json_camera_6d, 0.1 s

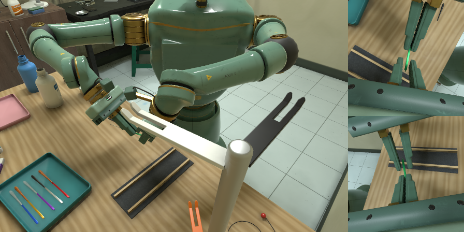R -118 40 623, 64 73 23, -43 59 -69, 3. L -78 57 612, -41 54 73, 43 -59 68, 14. Camera 534, 0 -76 -65
{"right": {"position": [-0.118, 0.040, 0.623], "rotation": [0.641, -0.341, -0.688, -0.427, 0.587, -0.688], "gripper": 0.003}, "left": {"position": [-0.078, 0.057, 0.612], "rotation": [-0.803, -0.596, -0.007, 0.432, -0.591, 0.681], "gripper": 0.014}}

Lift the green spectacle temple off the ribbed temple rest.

{"right": {"position": [-0.118, 0.040, 0.623], "rotation": [0.640, -0.341, -0.688, -0.427, 0.587, -0.688], "gripper": 0.000}, "left": {"position": [-0.083, 0.055, 0.614], "rotation": [-0.803, -0.596, -0.007, 0.432, -0.590, 0.682], "gripper": 0.014}}
